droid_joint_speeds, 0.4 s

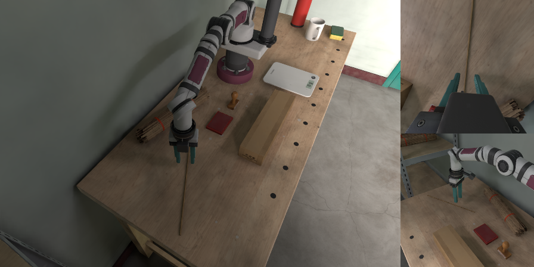R joints -9 71 37 -25 86 -44, 561 90 60, 0 0 -100, 47 -89 0, 34. Camera 921 354 745, -54 -32 -78, -51 86 1

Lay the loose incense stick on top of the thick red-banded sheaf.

[0.00, 0.07, 0.10, 0.08, -0.21, 0.08, 0.57]
